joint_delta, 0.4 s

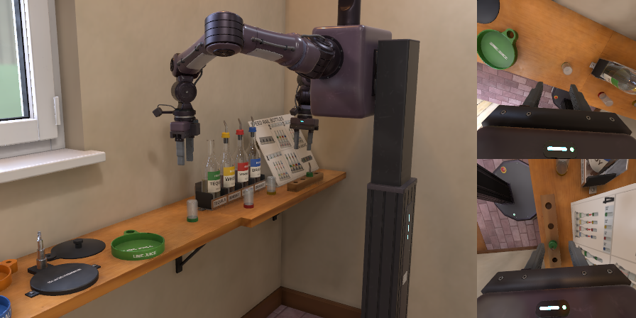R joints 106 79 -125 125 -69 -3 44, 347 -302 162, -1 11 -99, 100 -2 -1, 48. L joints 123 70 -134 109 -74 6 -39, 424 367 212, 0 0 -100, 26 -97 0, 54. Torso joints 800. Base. Camera -502 1476 496, 54 -82 -19, -84 -55 0

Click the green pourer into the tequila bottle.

R443620491488559438607500 L499498500497501501499500 B500500500
